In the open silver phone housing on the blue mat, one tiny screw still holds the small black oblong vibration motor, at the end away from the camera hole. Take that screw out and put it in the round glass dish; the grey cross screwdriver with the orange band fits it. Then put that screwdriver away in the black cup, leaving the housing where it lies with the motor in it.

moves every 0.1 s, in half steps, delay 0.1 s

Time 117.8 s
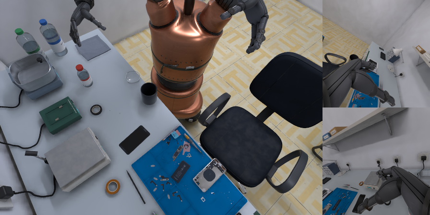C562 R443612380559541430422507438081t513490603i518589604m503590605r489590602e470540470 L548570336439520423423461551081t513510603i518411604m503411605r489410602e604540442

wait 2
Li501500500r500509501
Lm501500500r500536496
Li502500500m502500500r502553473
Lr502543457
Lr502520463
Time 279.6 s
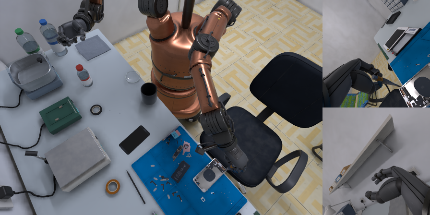C562 R438601362549484414413487453030t513518605i520560605m505560605r491534555e464563462 L571668280518598491428520567005t507470602i518453605m505451606r492474562e545629381

L502502511489474502500
hold
hold
hold
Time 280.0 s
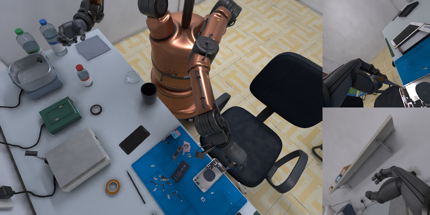C562 R438601362549484414413487453030t513518605i520560605m505560605r491534555e464563462 L571668282519597487418523553005t507470602i518453605m505451606r492474562e546631380

L500496500
L498492498502506500500
L498492491509536498500e476484515
L499494487515568497500
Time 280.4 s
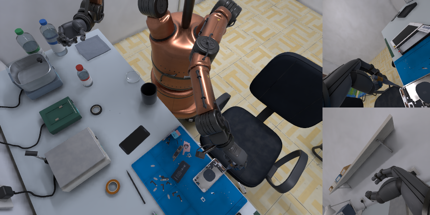C562 R438601362549485414413487453030t513518605i520560605m505560605r491534555e464563462 L571668281518598488421522558006t507470602i518453605m505451606r492474562e546631380

L500494492511580496500
L502498498504580499500e507398522
L502502502500576500500
L501502504500572500500
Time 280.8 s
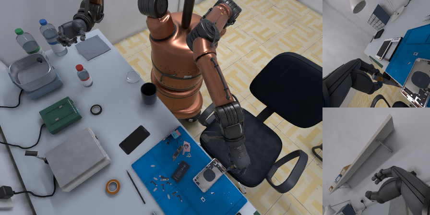C562 R437601362549484414413487453030t513518605i520560605m505560605r491534555e464564463 L571668280512598486466517592006t507470602i518453605m505451606r492474562e542617385

L502500502500568498500
L502498502500568500500
L502496500500570500500
L504494499498576500500
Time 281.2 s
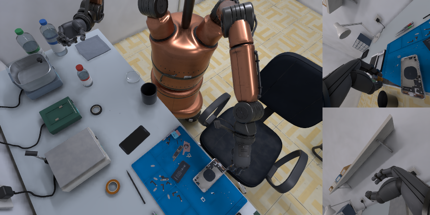C562 R437601362549484414413487453030t513518605i520560605m505560605r491534555e464564463 L571668281504598482516517597006t507470602i518453605m505451606r492474562e566598384

L505496497500584502500
L508496500498588502500
L510500508490592500500
L509504514486582499500
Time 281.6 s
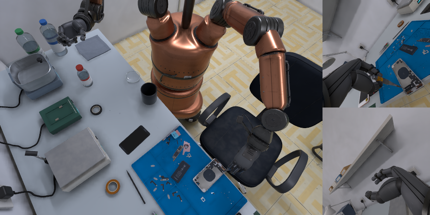C562 R438601362549485414413487453030t513518605i520560605m505560605r491534555e464564463 L570667281492598480570519569006t507470602i518453605m505451606r492474562e589604379

L508508512492548500500
L505508507
L501504504
L502502502
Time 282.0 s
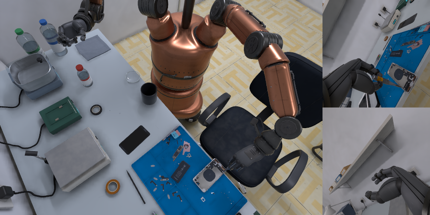C562 R438601362549485414413487453030t513518605i520560605m505560605r491534555e464564463 L571668282486597478587522544006t507470602i518453605m505451606r492474562e595617375

L502504500
L500506500
hold
hold
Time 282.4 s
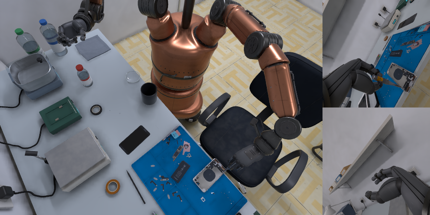C562 R438601362549484414413487453030t513518605i520560605m505560605r491534555e464564463 L571668282486597478587522545006t507470602i518453605m505451606r492474562e595617375

hold
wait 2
L499502494506480499500
L499502487512462501500
L496502489512456501500
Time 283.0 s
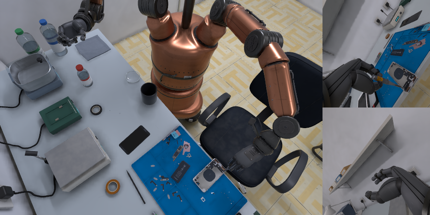C562 R438601362549484414413487453030t513518605i520560605m505560605r491534555e464564463 L571668282488597480582521553005t507470602i518453605m505451606r492474562e595615376

L497502493506456499500e474448517
L498502500502458498500
L500502502500460500500
L500502500500462500500
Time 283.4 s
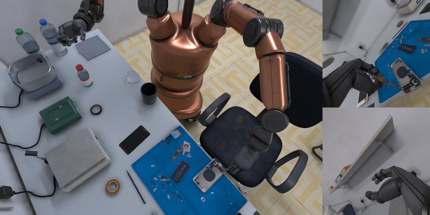C562 R438601362549484414413487453030t513518605i520560605m505560605r491534555e464563463 L571668281494598481561518577005t507470602i518453605m505451606r492474562e590605378

L500502500500464500500
L498502500500466500500
L498502500500468500500
L498502500500470500500
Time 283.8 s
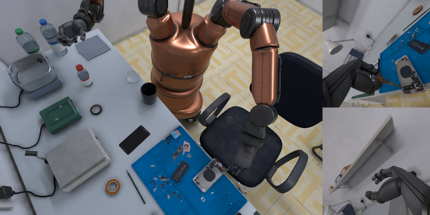C562 R438601362549484414413487453030t513518605i520560605m505560605r491534555e464563462 L571668281499598480539519590005t507470602i518453605m505451606r492474562e584599381

L498502500500472500500
L498502500500472498500
L496502501502472498500
L496502501500472500500
